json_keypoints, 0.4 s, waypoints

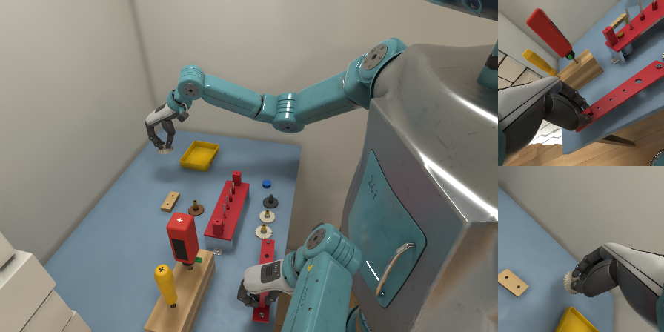R 589 -414 149, 0 0 -100, 98 -22 0, 5, tips 15 36 124, 24 55 125, 6 57 125. L 326 22 63, -1 0 -100, -99 11 1, 7, tips 15 -36 124, 24 -58 126, 6 -59 125. Base. Camera 364 315 657, -3 -77 -63, -100 4 0
{"right": {"points": [588.4, -413.6, 269.4, 576.5, -411.3, 149.4, 601.0, -416.8, 149.5], "thumb": [15.1, 36.0, 124.2], "index": [23.9, 55.3, 124.7], "middle": [5.7, 57.0, 125.1]}, "left": {"points": [327.0, 22.4, 183.2, 312.8, 23.9, 63.3, 339.9, 21.0, 63.1], "thumb": [15.3, -36.1, 124.5], "index": [23.7, -57.5, 126.1], "middle": [6.3, -59.3, 124.5]}, "base": [0.0, 0.0, 0.000]}

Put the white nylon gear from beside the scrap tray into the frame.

{"right": {"points": [524.8, -335.6, 275.9, 514.9, -334.6, 155.9, 534.8, -337.0, 155.9], "thumb": [15.6, 45.8, 121.0], "index": [22.8, 51.3, 123.4], "middle": [5.5, 50.6, 122.1]}, "left": {"points": [326.9, 22.5, 183.4, 316.4, 23.6, 63.5, 336.3, 21.5, 63.4], "thumb": [18.4, -50.2, 119.4], "index": [21.7, -47.5, 122.6], "middle": [6.0, -56.2, 122.9]}, "base": [0.0, 0.0, 0.001]}
